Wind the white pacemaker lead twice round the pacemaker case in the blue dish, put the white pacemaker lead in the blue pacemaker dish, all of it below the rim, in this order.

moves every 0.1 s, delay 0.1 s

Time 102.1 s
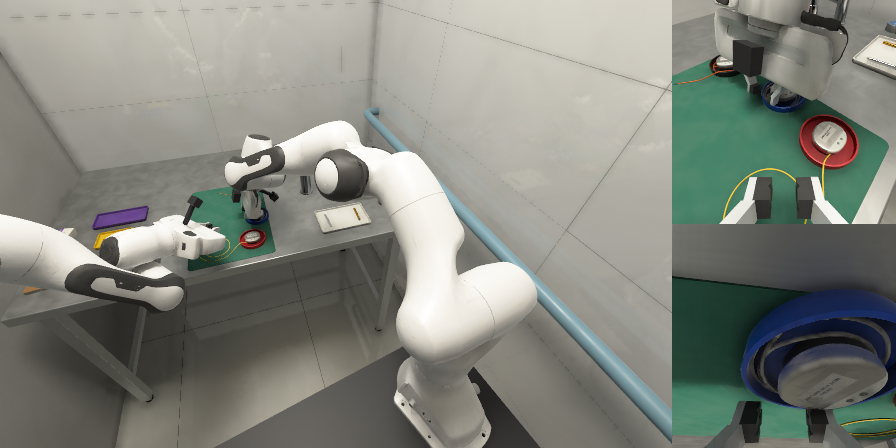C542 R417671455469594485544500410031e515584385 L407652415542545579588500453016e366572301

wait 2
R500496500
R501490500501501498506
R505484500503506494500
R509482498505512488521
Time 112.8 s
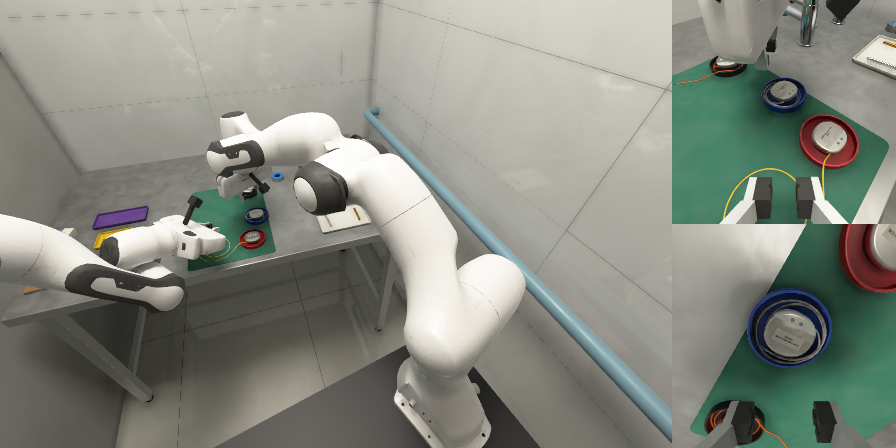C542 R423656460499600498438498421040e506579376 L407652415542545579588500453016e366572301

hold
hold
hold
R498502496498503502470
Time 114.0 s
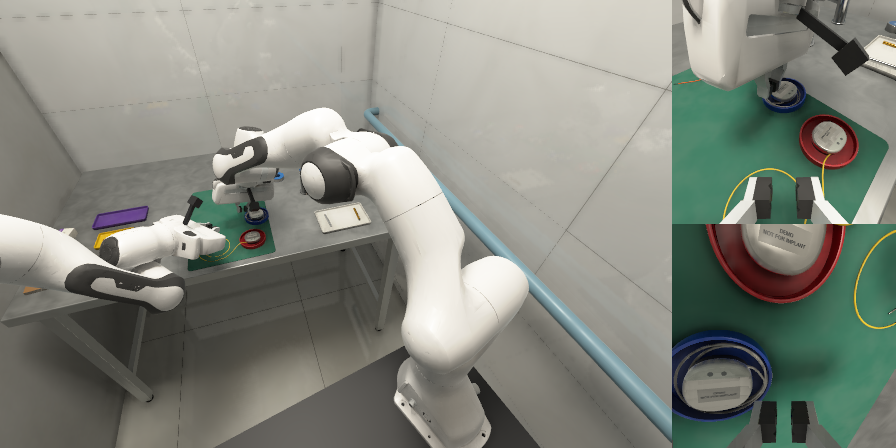C542 R418664448473595483420468449010e510573377 L407652415542545579588500453016e366572301

R499510500
R499505500
R500505500500500500500
hold
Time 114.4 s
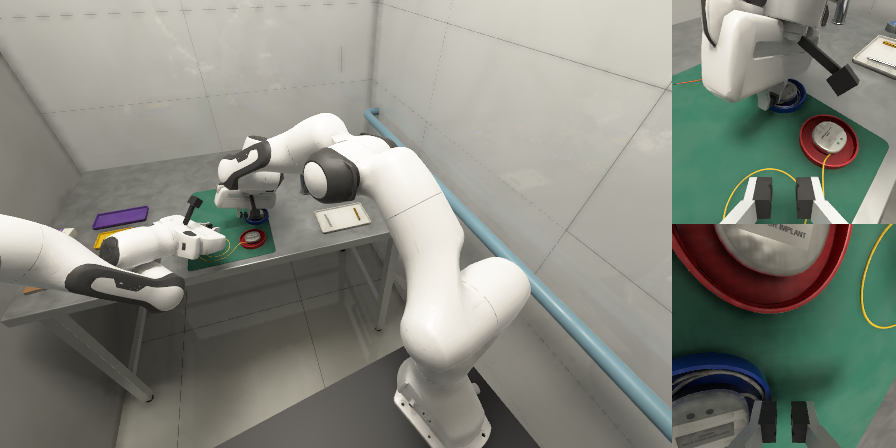C542 R417670447468593482420463453010e510576379 L407652415542545579588500453016e366572301

R501501501
hold
R500501500
hold
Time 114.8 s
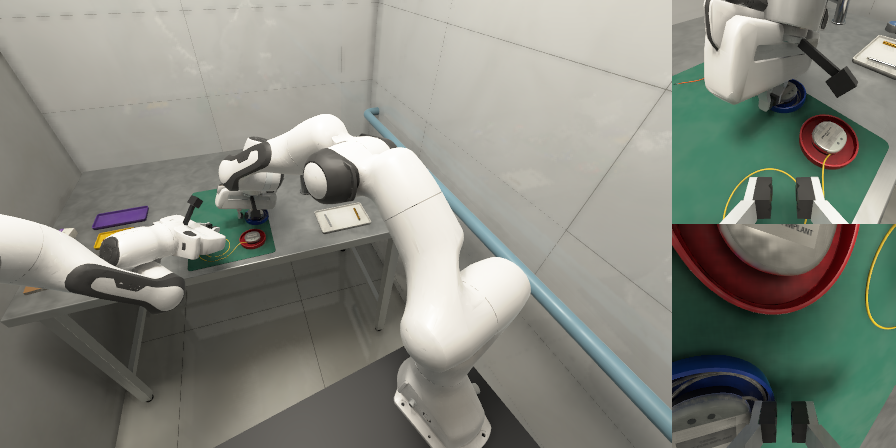C542 R417670448468593482420463453010e511576379 L407652415542545579588500453016e366572301

hold
R501501500500499500500
R501501499500497500500
R501501499500496500500
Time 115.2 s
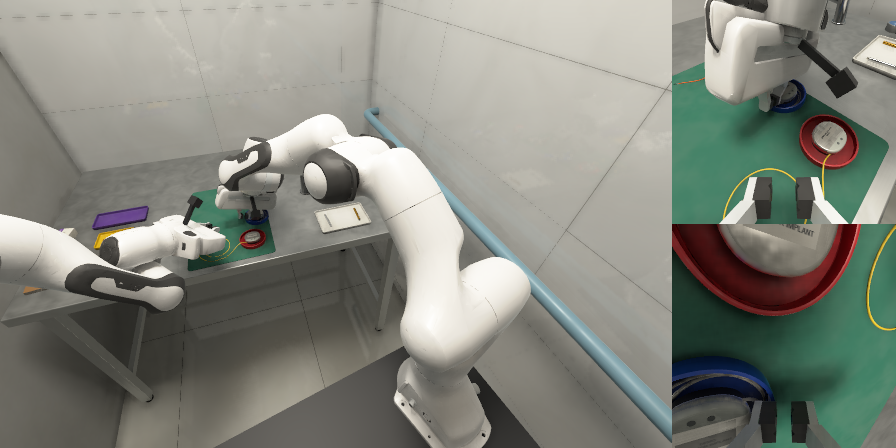C542 R418671448468593481420463452009e511576379 L407652415542545579588500453016e366572301

R501501499500497500500
hold
hold
hold
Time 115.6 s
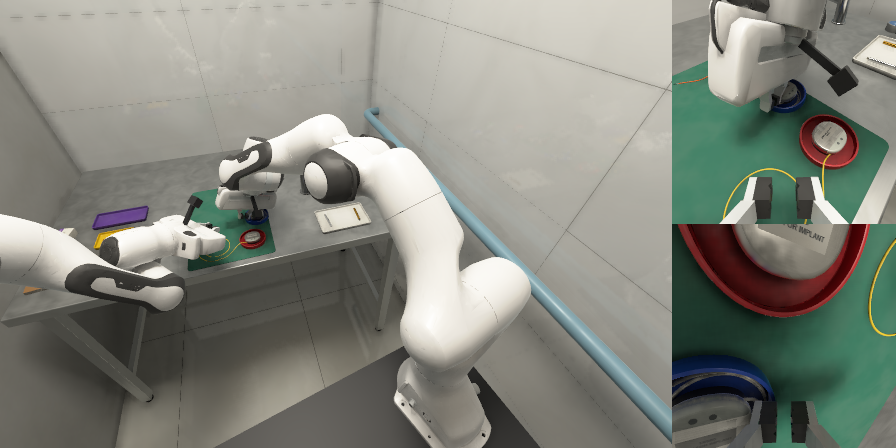C542 R418671447468593480422463449009e511576379 L407652415542545579588500453016e366572301

R500500499499499500500
R501500497499495500500
R502500497500492500500
R503500496500490500500
R503500496500490500500
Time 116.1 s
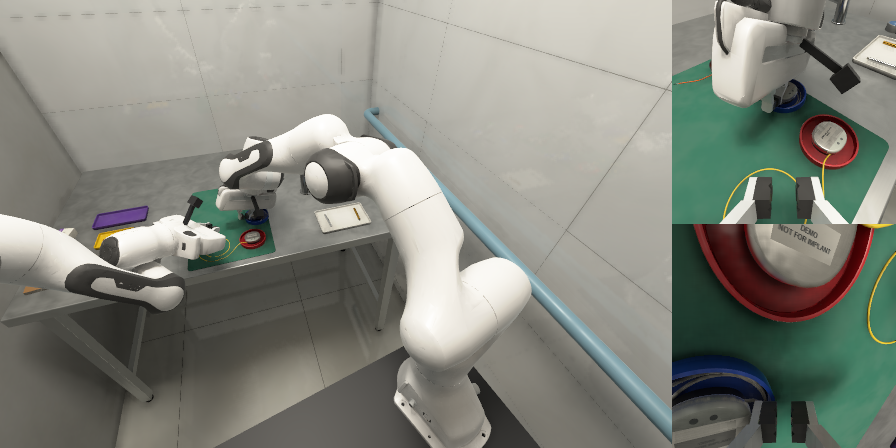C542 R418670447470593478426462444009e511577380 L407652415542545579588500453016e366572301

R503500497500490500500
R503500497500490500500
R503500497500490499500
R503500497500490499500
